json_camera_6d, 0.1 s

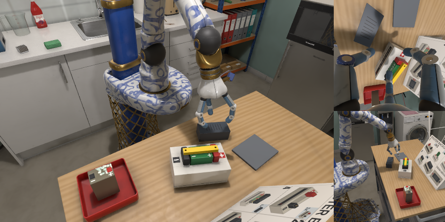R 159 24 670, 19 86 47, 10 46 -88, 72, tips 0 -45 147, 38 22 147, -38 22 147. Camera 623, 0 -75 -66
{"arm": {"position": [0.159, 0.024, 0.670], "rotation": [0.977, -0.212, -0.005, 0.096, 0.464, -0.880], "gripper": 0.072, "thumb": [0.000, -0.045, 0.147], "index": [0.038, 0.022, 0.147], "middle": [-0.038, 0.022, 0.147]}}

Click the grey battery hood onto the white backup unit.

{"arm": {"position": [0.180, 0.011, 0.714], "rotation": [0.964, -0.263, -0.026, 0.077, 0.374, -0.924], "gripper": 0.094, "thumb": [0.000, -0.055, 0.147], "index": [0.048, 0.027, 0.147], "middle": [-0.048, 0.027, 0.147]}}
